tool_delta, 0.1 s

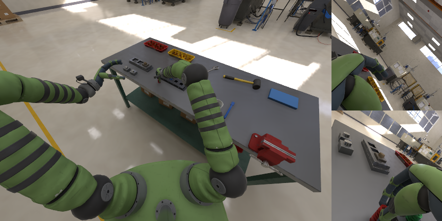R -60 657 837, -11 95 30, -32 -31 89, 26, tips 15 20 147, 23 61 145, 6 61 144. L -252 371 555, 94 -2 33, 33 10 -94, 118, tips 15 27 141, 23 -110 144, 6 -110 144. Camera 702, 0 81 59, 100 0 0

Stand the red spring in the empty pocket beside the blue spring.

R500500500500500500483t500512500i499491496m500496498 L500500500500500500500
